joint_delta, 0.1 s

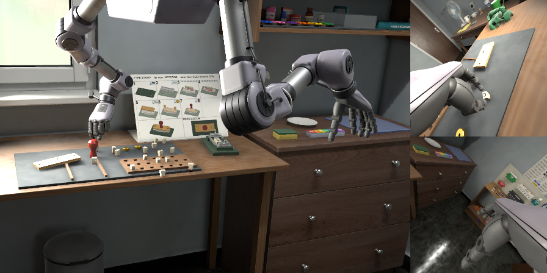R joints -19 28 129 16 -71 18, 385 -348 1072, 0 0 -100, 100 0 0, 96, tips 15 -12 123, 26 105 124, 5 106 125, -16 106 122, -40 102 103. L joints -27 46 79 68 -88 -156, 83 535 861, 0 0 -100, 76 64 0, 10, tips 15 -29 124, 22 -65 125, 5 -44 74, -11 -40 66, -27 -38 59. Torso joints 668. Base. Camera -688 -1052 1413, 61 74 -29, 78 -62 6

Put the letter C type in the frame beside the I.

R499501500500500501500 L503493496490498494501t500500500i500501500m500500500r500500500l500500500
